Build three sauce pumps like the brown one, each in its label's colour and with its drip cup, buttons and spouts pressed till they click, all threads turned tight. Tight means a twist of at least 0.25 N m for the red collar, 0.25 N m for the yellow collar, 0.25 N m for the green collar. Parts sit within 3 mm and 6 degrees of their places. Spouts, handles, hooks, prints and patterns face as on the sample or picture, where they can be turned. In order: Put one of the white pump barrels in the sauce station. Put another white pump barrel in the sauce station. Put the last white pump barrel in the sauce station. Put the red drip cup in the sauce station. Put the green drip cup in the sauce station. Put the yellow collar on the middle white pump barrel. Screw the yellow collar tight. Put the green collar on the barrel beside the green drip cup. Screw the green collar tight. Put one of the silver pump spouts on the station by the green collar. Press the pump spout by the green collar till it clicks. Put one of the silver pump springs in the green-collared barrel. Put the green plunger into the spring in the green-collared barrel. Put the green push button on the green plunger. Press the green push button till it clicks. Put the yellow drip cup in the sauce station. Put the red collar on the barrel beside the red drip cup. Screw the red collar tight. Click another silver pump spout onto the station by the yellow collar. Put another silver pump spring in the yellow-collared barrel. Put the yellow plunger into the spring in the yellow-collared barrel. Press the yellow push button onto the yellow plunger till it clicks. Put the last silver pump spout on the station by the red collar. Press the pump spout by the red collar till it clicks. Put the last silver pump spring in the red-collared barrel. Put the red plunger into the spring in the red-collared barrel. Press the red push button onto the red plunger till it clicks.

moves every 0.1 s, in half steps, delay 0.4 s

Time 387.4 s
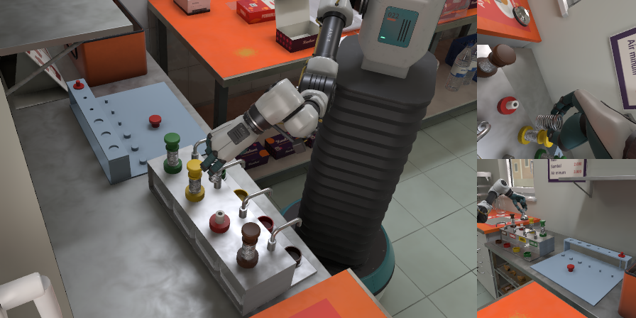C542 R499699449463587532432498427024t515527624i523566625m506565625r490543556l478542551e566683518

R502502501t501509499i500495499m500497499
hold
Rt501509498
Rm500496499
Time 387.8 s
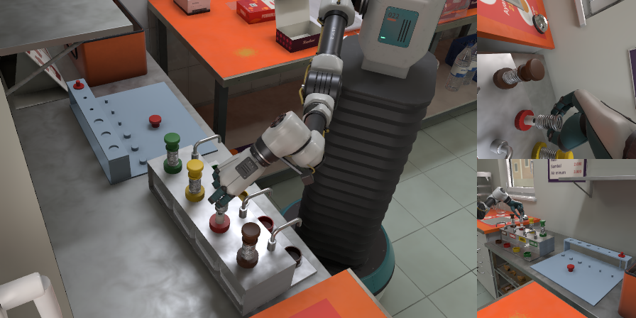C542 R502710442462586532436500423024t515527624i523566625m506565625r490543556l478542551e567681517

hold
R501496504
hold
R501496504
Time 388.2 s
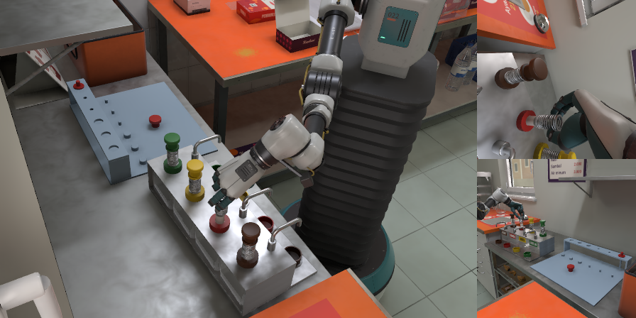C542 R502711442462587532436500423024t515527624i524567626m506566625r490543556l478542551e567681517

hold
hold
R502496501
hold
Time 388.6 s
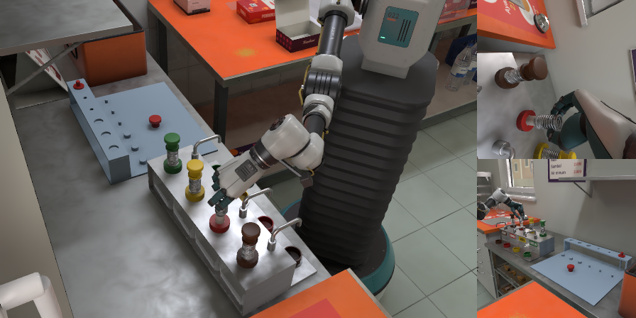C542 R502711443462587532436500423024t515527624i524567626m506566625r490543556l478542551e567682517

R501500502496500499500
R499502502494500500500
R499510504496500499500
R502512501t502509498
R504514501
R504512501
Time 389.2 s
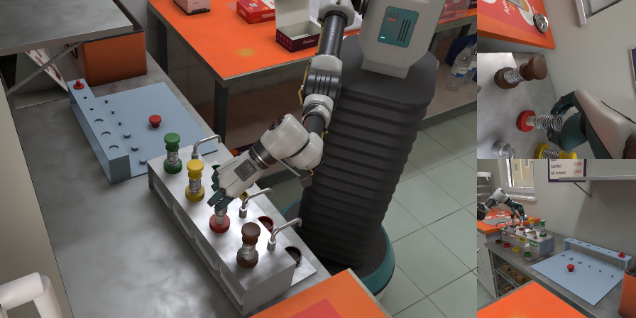C542 R501711443462588530436499423024t515527624i524567626m506566625r490543556l478542551e567683518

R503508503
hold
hold
hold
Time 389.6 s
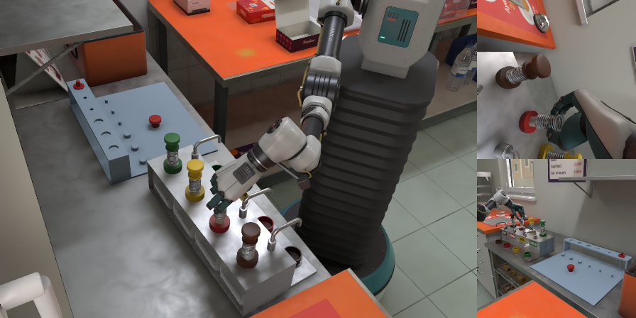C542 R501715443463588530436498423024t516527624i524567626m506565625r490543556l478542551e567684519

R502504501
R504514501
R502518501
R502514501t501507499i499495499m500497499
R502506501t500502500i500498500m500499500
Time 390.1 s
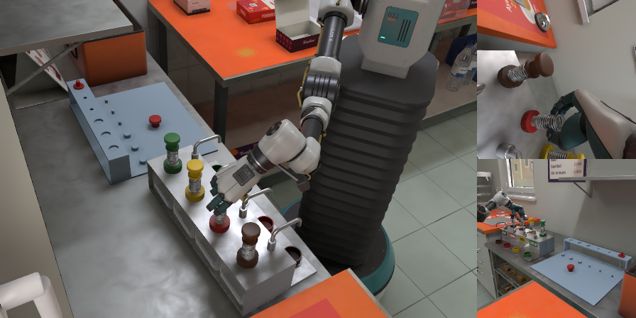C542 R501716443462588530436498423024t516527624i524567626m506565625r490543556l478542551e567684519

R504502501t500499500i500501500m500501500
Rt500497500i500503500m500503500
Rt500495500i500505500m500505500
Rt500492500i500508500m500509500r500500503l500499504
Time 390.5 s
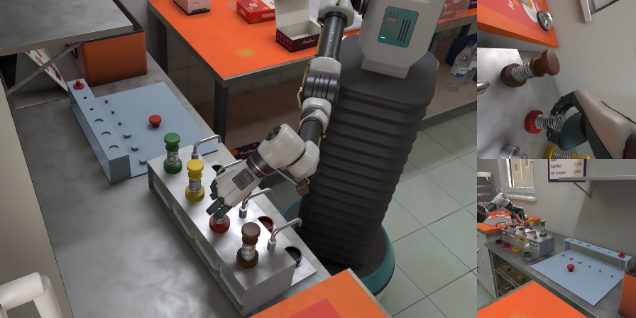C542 R501719443462588530436498423025t516526624i524567626m507565625r490543556l478542551e567685519

Rt500495500i500506500r500499504l500499503
Rr500498507l501498506
R502492501m500501500r500499504l500499503
R502472501r500501503l500500503
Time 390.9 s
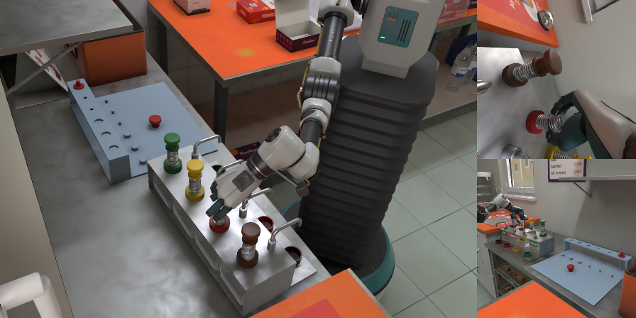C542 R501720443462588530436498423033t516522624i524571626m507570626r490543556l478542551e567685519

R501454502i500499500r500500502l500500502
R497446505
R491450511499500496500
R469452523495500491500r500499501l501500501
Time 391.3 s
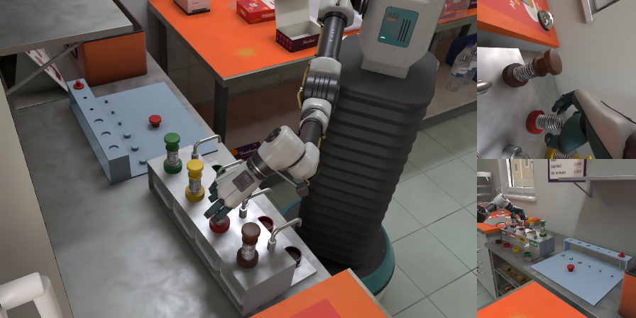C542 R501719443463588530436498423043t515518624i524576626m507576626r490541563l478540557e567685519

R446452538492500486500
R429450556488500480500r500499501
R421452564485498477500r500500501
R420462569483496478500
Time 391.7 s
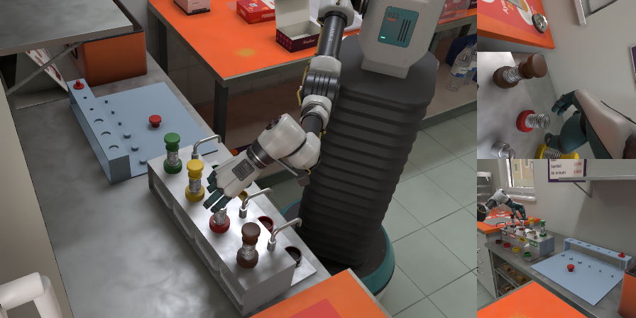C542 R500710444464589529436499423042t515518624i524575626m507576626r490541564l478539558e564683519

R418476569484494480500
R413492568487496483500
R415508566489500484500
R419522567490502488500
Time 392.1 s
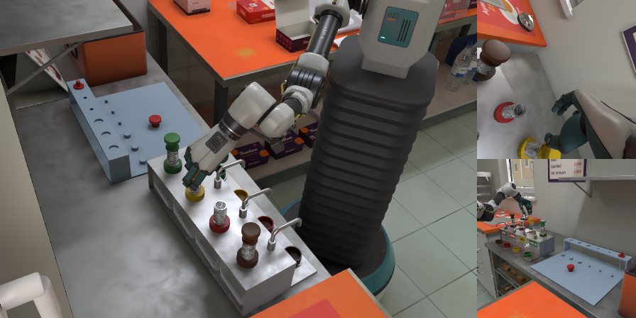C542 R483701456478596519437501422042t515518624i524575626m507576626r490540566l479539559e550684525

R424530570489504491500
R427536573489504491500
R430540574489504491500
R435544573489504491500
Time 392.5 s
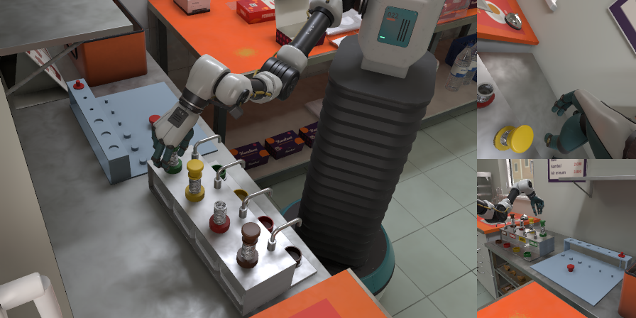C542 R467701467489599512438502421042t515518624i524575626m507576626r490540566l479539559e534684537

R443546568490504493500
R459542551492504494500
R474534534
R490516515
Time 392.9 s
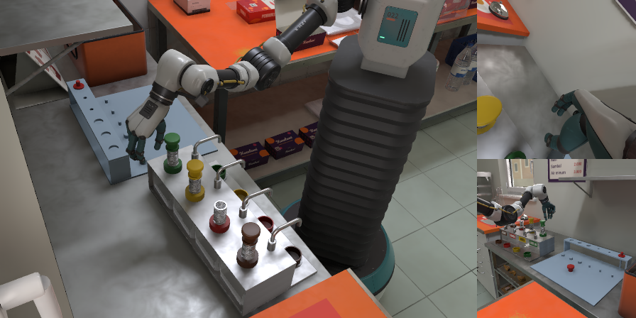C542 R451710481496600505436501423042t515518624i524575626m507576626r490540566l479539559e524685551

R500502506500500500500
R504496501
hold
R502496501
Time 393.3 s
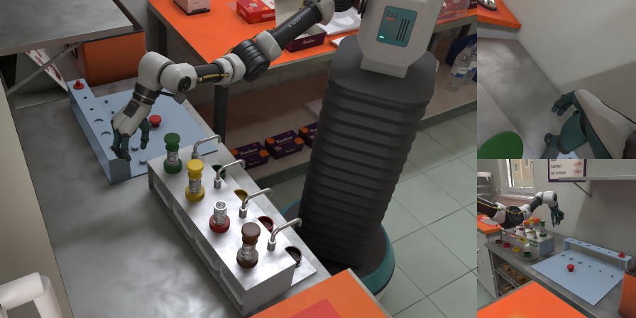C542 R443719490500600500435500424042t515518624i524575626m507576626r490540566l479539559e520685558

hold
B501499499
B506491490
B514479475
B522465459
